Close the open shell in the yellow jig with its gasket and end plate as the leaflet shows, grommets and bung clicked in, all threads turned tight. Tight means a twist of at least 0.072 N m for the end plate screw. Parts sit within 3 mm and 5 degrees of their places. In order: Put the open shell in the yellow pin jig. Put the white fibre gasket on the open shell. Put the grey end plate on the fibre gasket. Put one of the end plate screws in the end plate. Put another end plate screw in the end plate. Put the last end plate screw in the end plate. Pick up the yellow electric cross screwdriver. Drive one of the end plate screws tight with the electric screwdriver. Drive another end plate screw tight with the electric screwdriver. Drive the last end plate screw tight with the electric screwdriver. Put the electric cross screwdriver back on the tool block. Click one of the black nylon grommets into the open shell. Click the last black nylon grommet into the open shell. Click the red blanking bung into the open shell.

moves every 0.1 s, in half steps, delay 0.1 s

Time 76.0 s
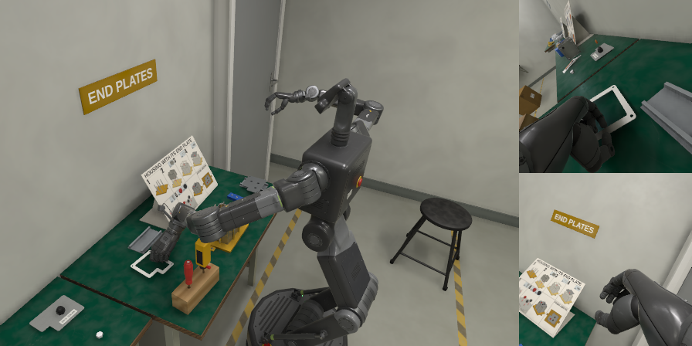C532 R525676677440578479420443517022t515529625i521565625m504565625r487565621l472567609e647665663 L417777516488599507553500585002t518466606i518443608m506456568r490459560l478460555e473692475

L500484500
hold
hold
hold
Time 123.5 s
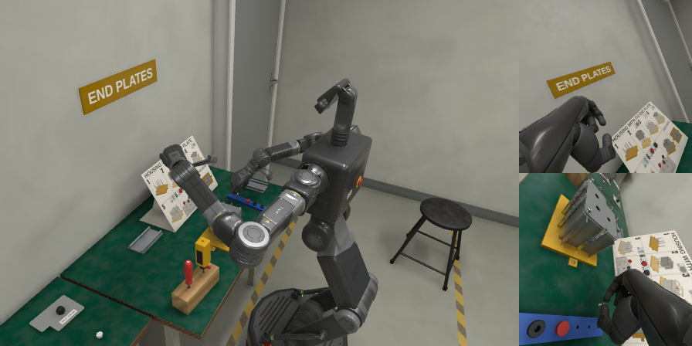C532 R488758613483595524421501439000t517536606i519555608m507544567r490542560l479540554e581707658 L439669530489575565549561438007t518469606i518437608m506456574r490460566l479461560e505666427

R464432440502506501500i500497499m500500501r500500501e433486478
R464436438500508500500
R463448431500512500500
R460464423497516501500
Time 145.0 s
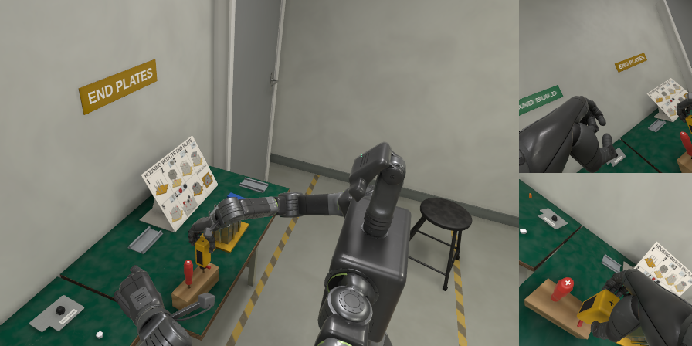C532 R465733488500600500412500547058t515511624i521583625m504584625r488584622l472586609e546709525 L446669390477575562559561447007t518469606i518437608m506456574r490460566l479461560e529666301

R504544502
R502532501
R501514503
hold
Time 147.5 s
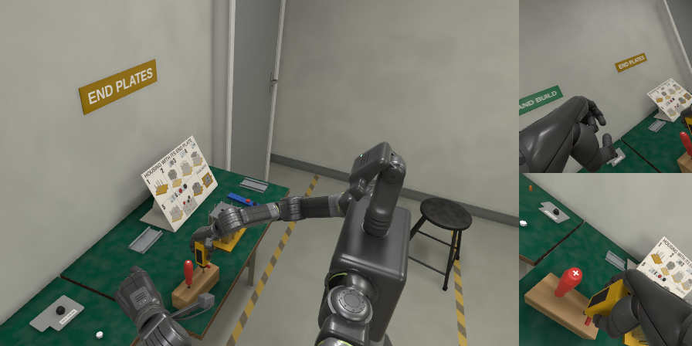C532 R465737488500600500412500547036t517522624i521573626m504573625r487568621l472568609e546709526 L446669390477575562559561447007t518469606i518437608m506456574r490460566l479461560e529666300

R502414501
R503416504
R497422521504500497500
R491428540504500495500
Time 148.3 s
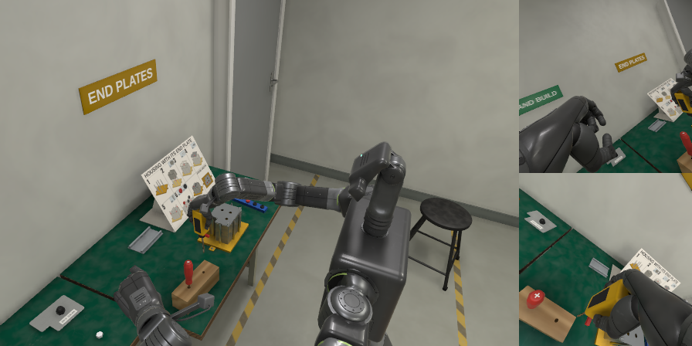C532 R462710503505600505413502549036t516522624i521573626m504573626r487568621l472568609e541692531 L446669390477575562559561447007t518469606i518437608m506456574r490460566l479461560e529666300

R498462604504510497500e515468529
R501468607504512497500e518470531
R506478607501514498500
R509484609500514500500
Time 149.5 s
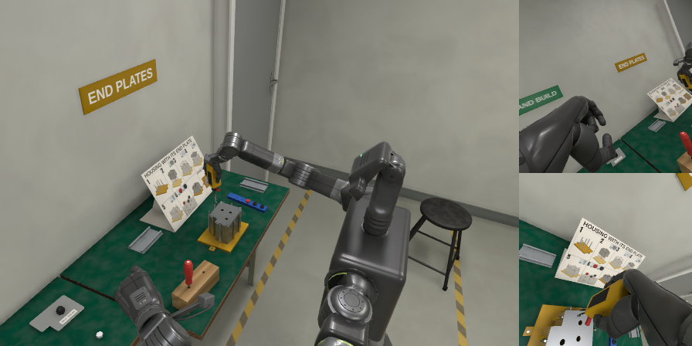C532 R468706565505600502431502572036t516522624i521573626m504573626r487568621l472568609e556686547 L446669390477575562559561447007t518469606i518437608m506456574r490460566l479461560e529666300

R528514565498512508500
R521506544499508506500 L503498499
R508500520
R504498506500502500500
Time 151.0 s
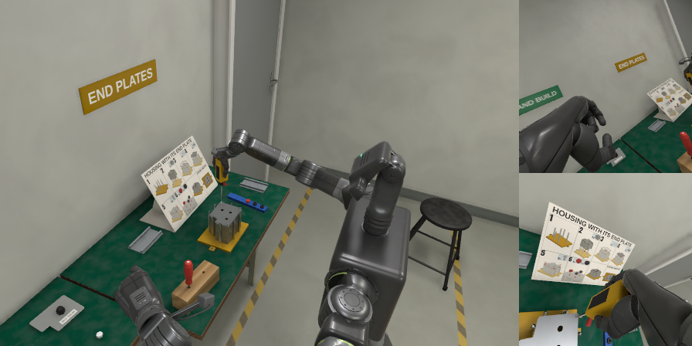C532 R473710580500600500438500579036t514522624i521572626m504573626r487568621l472568609e563687551 L446669390477575562559561447007t518469606i518437608m506456574r490460566l479461560e529666300

R504506502
R502508501501500503500
R500506500t504542482
R503506499
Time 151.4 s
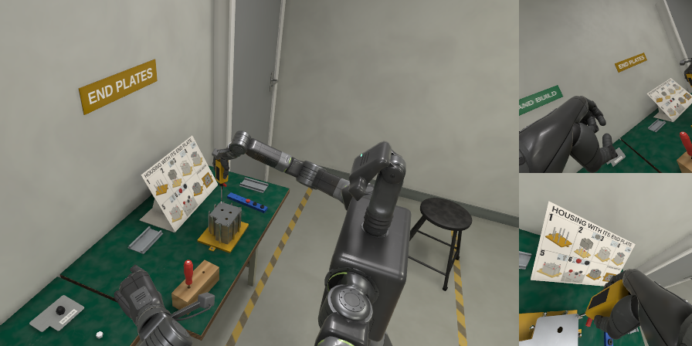C532 R473712580499600501438499579036t515522624i521572626m504573626r487568621l472568609e564688551 L446669390477575562559561447007t518469606i518437608m506456574r490460566l479461560e529666300

R503506499
R503506499
R503510499
R503512499
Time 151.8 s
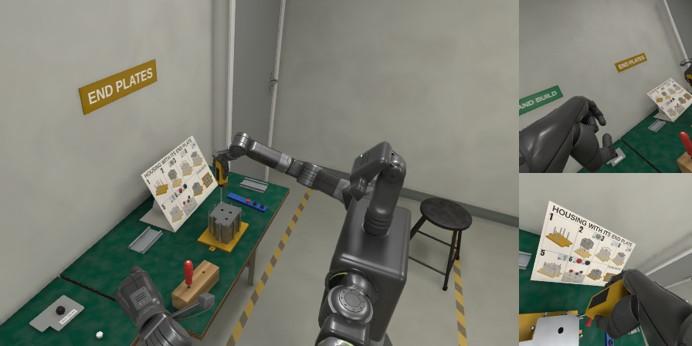C532 R473712580498600501438498579036t515522624i521572626m504573625r487568621l472568609e564689551 L446669390477575562559561447007t518469606i518437608m506456574r490460566l479461560e529666300

R502514501
R502516501
hold
hold
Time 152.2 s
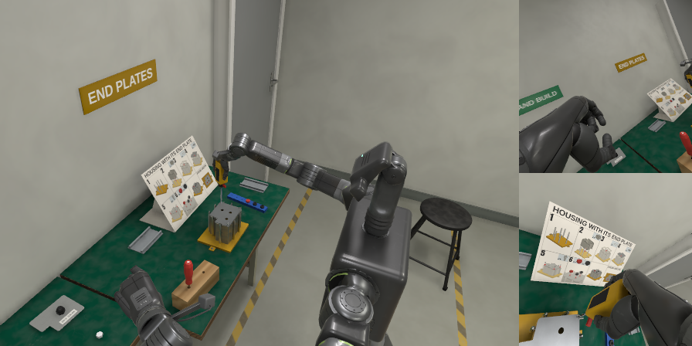C532 R473712580498600501438498579036t515522624i521572626m504573625r487568621l472568609e564689551 L446669390477575562559561447007t518469606i518437608m506456574r490460566l479461560e529666300

hold
R503516504
R503518504
R504518502
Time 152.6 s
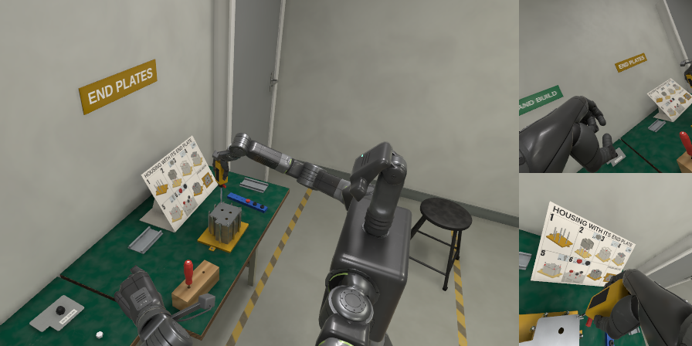C532 R473713580498600501438498579036t515522624i521572626m504573625r487568621l472568609e564689551 L446669390477575562559561447007t518469606i518437608m506456574r490460566l479461560e529666300

hold
R504518502t504542482i499474491r501495499
hold
R503518504
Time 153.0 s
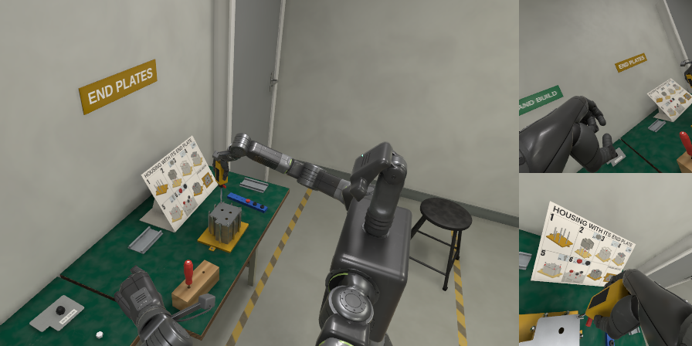C532 R473713580498600501438497579036t515522624i521572625m504573625r487568621l472568609e564689551 L446669390477575562559561447007t518469606i518437608m506456574r490460566l479461560e529666300

hold
hold
hold
R504518502
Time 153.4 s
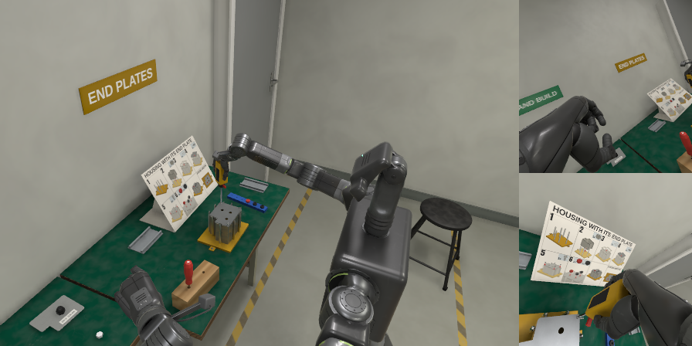C532 R473713580498600501438498579036t515522624i521572625m504573625r487568621l472568609e564689551 L446669390477575562559561447007t518469606i518437608m506456574r490460566l479461560e529666300

hold
R504518502
hold
hold
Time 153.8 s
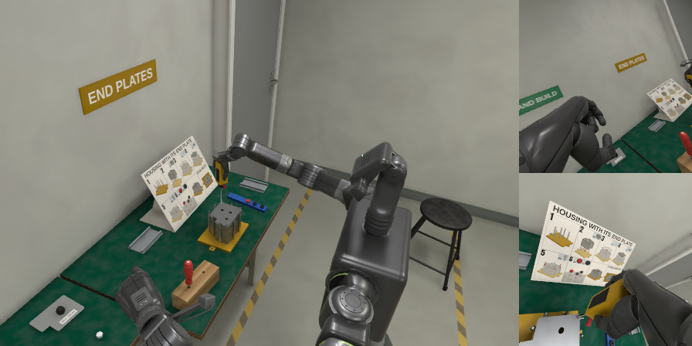C532 R473713580498600501438498579036t515522624i521572625m504573625r487568621l472568609e564689551 L446669390477575562559561447007t518469606i518437608m506456574r490460566l479461560e529666300

R501518503
hold
hold
R504518502
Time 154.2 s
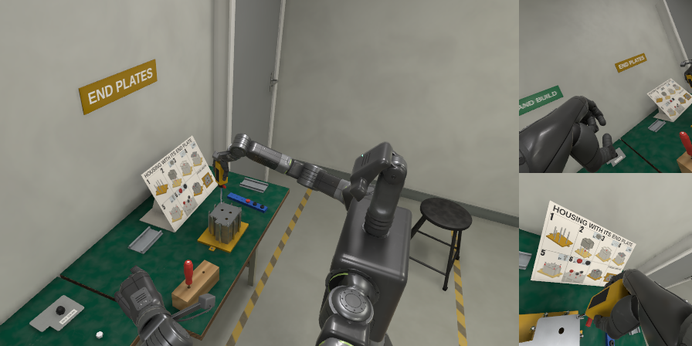C532 R473713580498600501438498579036t515522624i521572625m504573625r487568621l472568609e564689550 L446669390477575562559561447007t518469606i518437608m506456574r490460566l479461560e529666300

hold
R504518502
hold
hold
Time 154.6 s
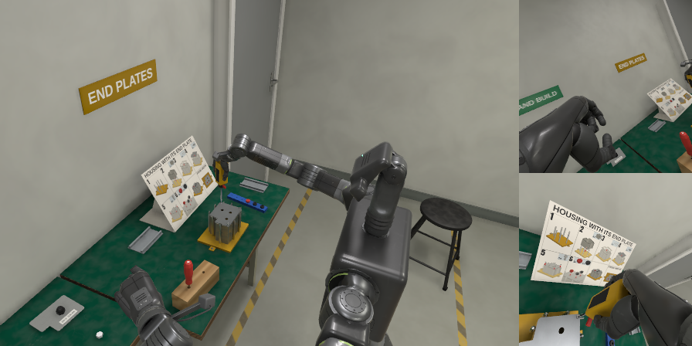C532 R473713580498600501438498579036t515522624i521572625m504573625r487568621l472568609e564690551 L446669390477575562559561447007t518469606i518437608m506456574r490460566l479461560e529666300

hold
hold
hold
R503516504498502499500
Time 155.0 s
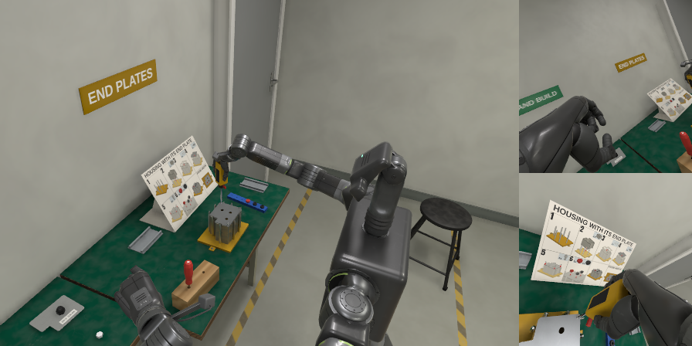C532 R473714580498600501438498578036t515522624i521572625m504573625r487568621l472568609e564690551 L446669390477575562559561447007t518469606i518437608m506456574r490460566l479461560e529666300

hold
hold
hold
Rt510542483
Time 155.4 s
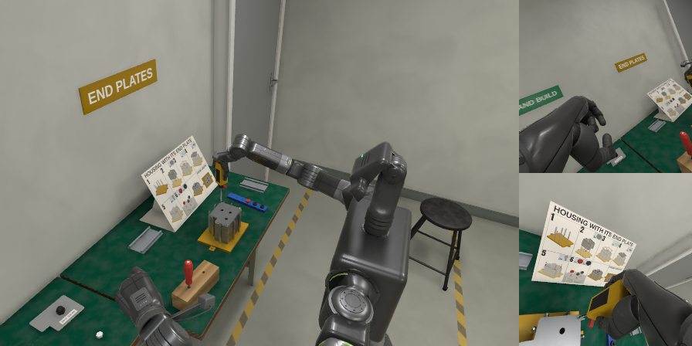C532 R472714579497600501438497578036t510522623i521571625m505574625r487568621l472568609e564690550 L446669390477575562559561447007t518469606i518437608m506456574r490460566l479461560e529666300

hold
R506518505t515541483m499481494
R506520505
Rt520541483
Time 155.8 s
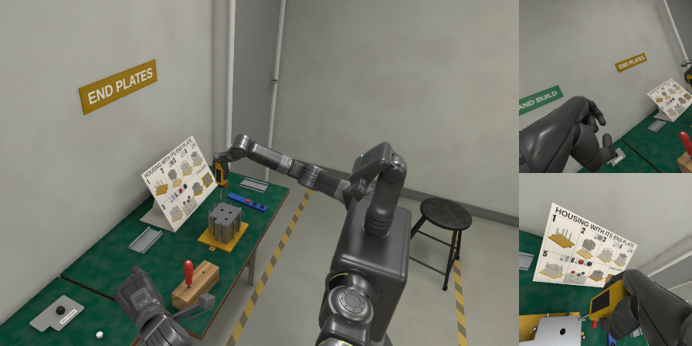C532 R472714579496600501437497577035t505523623i522570625m506576626r487568621l472568609e565690551 L446669390477575562559561447007t518469606i518437608m506456574r490460566l479461560e529666300

R506522505
Rt521541483
hold
Rt522542482
hold
Rt523542481r501495499
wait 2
R505512503499492497500
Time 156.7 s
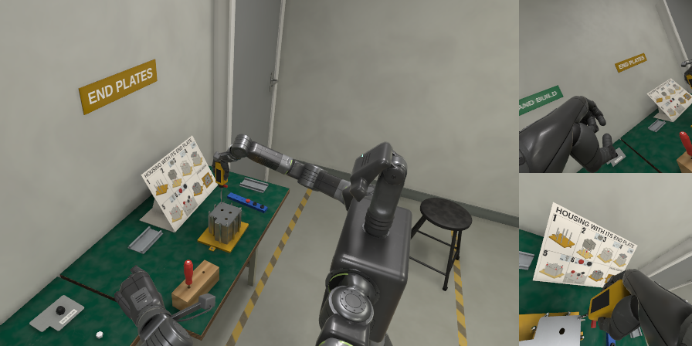C532 R473714580496600501436497577036t507523623i522571625m506576626r488568621l472568609e565690551 L446669390477575562559561447007t518469606i518437608m506456574r490460566l479461560e529666300

R505502503499476497500
R505498503499466497500
R504494502498466499500
R503494499498468499500
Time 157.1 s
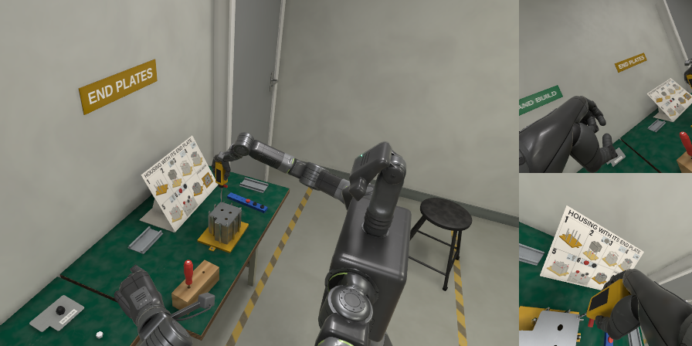C532 R473714580498600501422498563036t515522624i522572625m505574626r488565621l472568609e568689552 L446669391477575562559561447007t518469606i518437608m506456574r490460566l479461560e529666300

R504492497500470500500t514543481i498473491m499483494r500500501
R502492496502472501500t511542481r500503501
R503490499499476502500t508542482m500485495r500507502
R503490499499478502500
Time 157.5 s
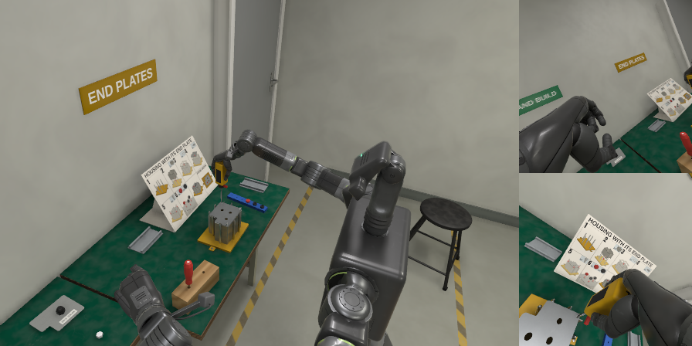C532 R473714580499600500411499546035t522523624i520573625m503572625r488561621l472568609e569689553 L446669391477575562559561447007t518469606i518437608m506456574r490460566l479461560e529666300

R503490499499478502500t504541482m501487495r500509502
R502490496500476500500t501540482i501471490
R504490497500478500500t500540483i501472491m501489496r500494498
R504490497501486503500
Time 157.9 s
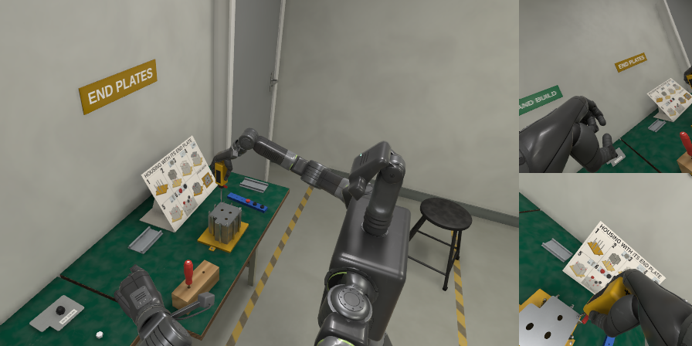C532 R473713580499600499404499528033t527523624i519573625m503570624r488569622l472568609e568688553 L446669391477575562559561447007t518469606i518437608m506456574r490460566l479461560e529666300

Rt497540483
R502498501500500500500t496540483r500501500
hold
Rt495540483
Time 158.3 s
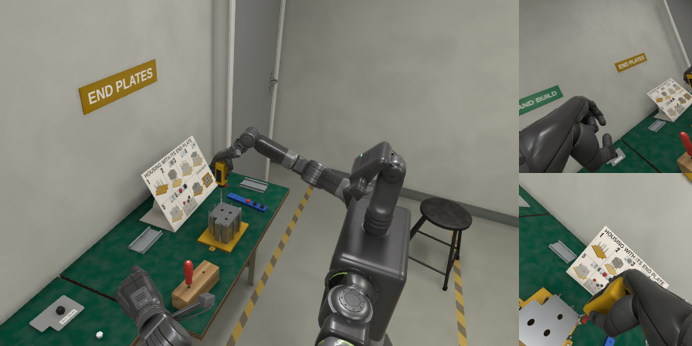C532 R473713580498600499403498524034t526523624i519573625m503570624r488564621l472568609e569688553 L446669390477575562559561447007t518469606i518437608m506456574r490460566l479461560e529666300

R503492499t494540483r501497499
R504486497
R504478497
R505474498500502500500t495541483r500496499
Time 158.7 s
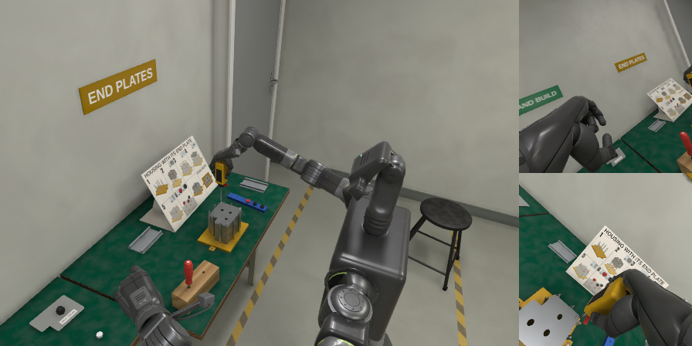C532 R473712580498600499403498524034t523523624i519573625m503571625r488565621l472568609e568688553 L446669391477575562559561447007t518469606i518437608m506456574r490460566l479461560e529666300

R516472494500510500500
R536472486500518500500t494541483
R554478480500526500500e557500521
R565484476500532500500
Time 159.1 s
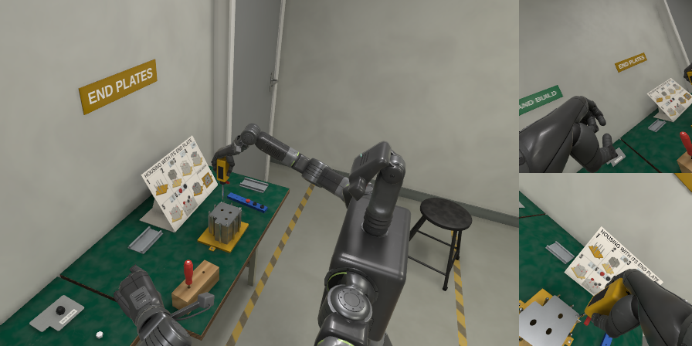C532 R478707578498600500406498533035t519522624i519573625m503572625r487566621l472568609e575687556 L446669391477575562559561447007t518469606i518437608m506456574r490460566l479461560e529666300

R569496473500534500500t497541482i501473491r501493498
R567502472500532500500
R555510478498528499500
R539512483498522499500
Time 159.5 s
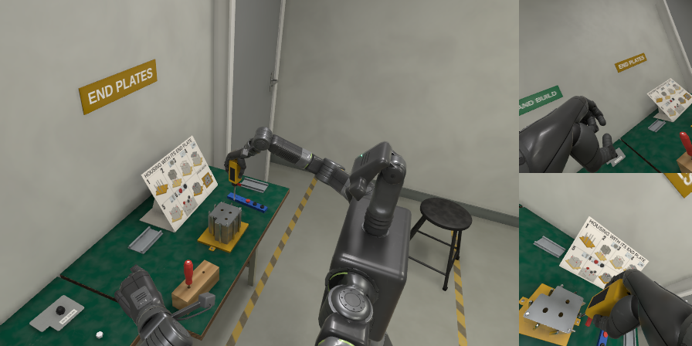C532 R491707573498600501415498553036t516521624i520572625m503572625r487567622l472568609e587688559 L446669390477575562559561447007t518469606i518437608m506456574r490460566l479461560e529666300

R522510491498514499500
R511504496
hold
hold
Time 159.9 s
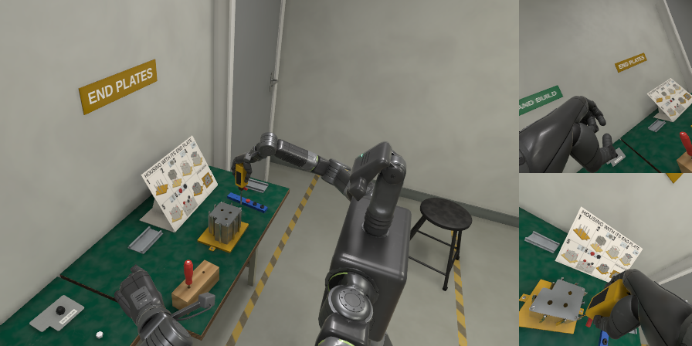C532 R495709571498600500420498560036t515521624i520572625m503572625r487567622l472568609e590689559 L446669390477575562559561447007t518469606i518437608m506456574r490460566l479461560e529666300

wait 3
R500496500
Rt498542483i500475492
R500496500
R500496500
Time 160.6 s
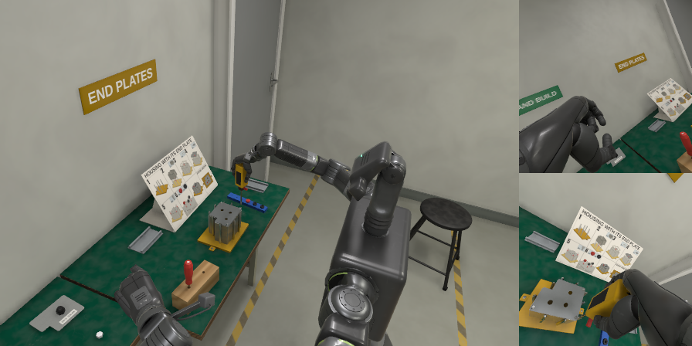C532 R495709571498600500420499560036t514521624i520572625m503572625r487567622l472568609e589689559 L446669390477575562559561447007t518469606i518437608m506456574r490460566l479461560e529666300

hold
hold
R501502498497500501500
R501508498494500504500
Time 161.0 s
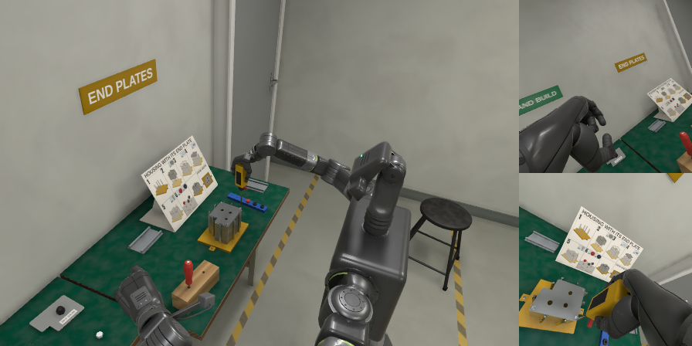C532 R494709571498600499420499560036t513521624i520571625m503572625r487568622l472568609e589689559 L446669390477575562559561447007t518469606i518437608m506456574r490460566l479461560e529666300

R503510499
R502508501498500504500
R503508499
R503508499t502542483r502491497
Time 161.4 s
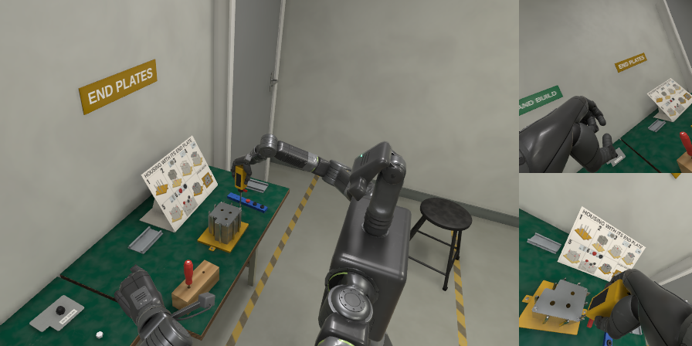C532 R494712571496600497420499560036t513521624i520571625m503572625r487568622l472568609e591690559 L446669391477575562559561447007t518469606i518437608m506456574r490460566l479461560e529666300

R502506501
R500510500
R500512500
R500516500
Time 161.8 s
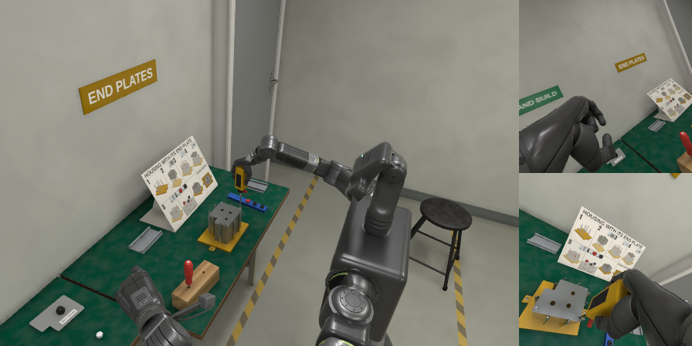C532 R494712571495600497420498560036t513521624i520571625m503572625r487568622l472568609e591690559 L446669390477575562559561447007t518469606i518437608m506456574r490460566l479461560e529666300

hold
hold
hold
R501518503
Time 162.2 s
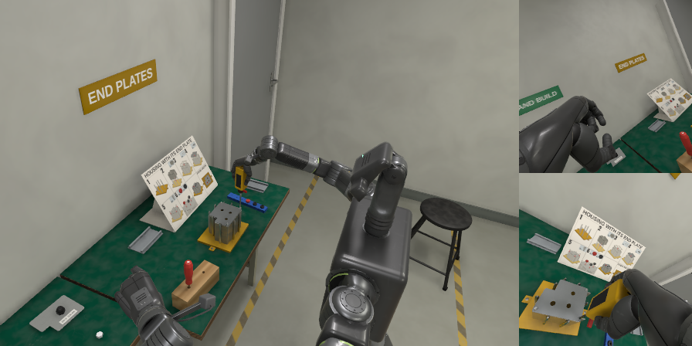C532 R494713571495600497420498560036t513521624i520571625m503572625r487568621l472568609e591690559 L446669390477575562559561447007t518469606i518437608m506456574r490460566l479461560e529666300

hold
R502520501
hold
hold
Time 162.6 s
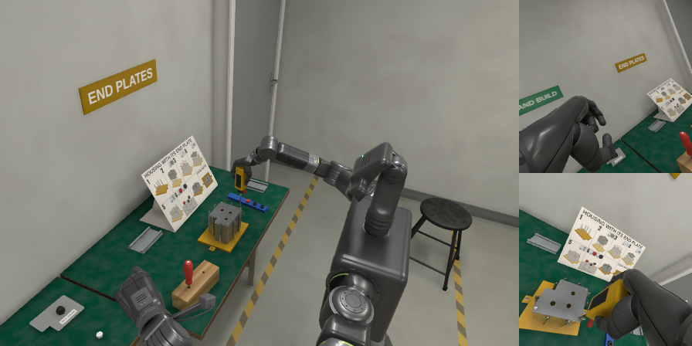C532 R495713571495600497420497560036t513521624i520571625m503572625r487568621l472568609e591690559 L446669390477575562559561447007t518469606i518437608m506456574r490460566l479461560e529666300

hold
Rt503542483r501492497
hold
hold
